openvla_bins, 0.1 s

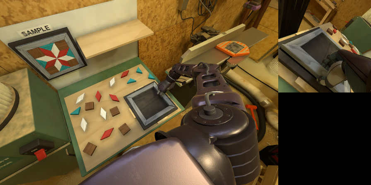R 163 11 795, 1 55 84, -84 46 -29, 22, tips 13 21 104, 21 56 106, 5 56 105, -8 35 48, -18 34 43. Base. Head -32 58. Camera 726, 0 -53 -85

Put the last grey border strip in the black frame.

128 129 129 128 128 128 22 128 128 128 128 128 128 128 128 128 128 128 128 128 128 128 128 128 128 128 128
